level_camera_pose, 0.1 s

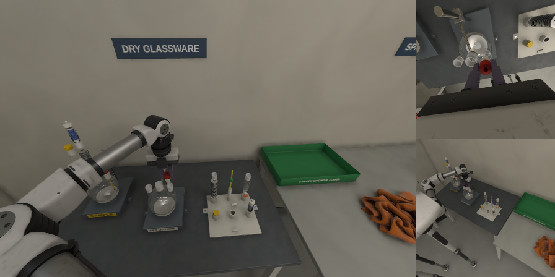R -166 479 441, 0 100 -2, 100 0 7, 25. Base. Camera 741, 0 56 83, 100 0 0
R458620360500600498600500507025 B500500500

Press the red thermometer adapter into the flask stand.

R458620360500600498600500507000
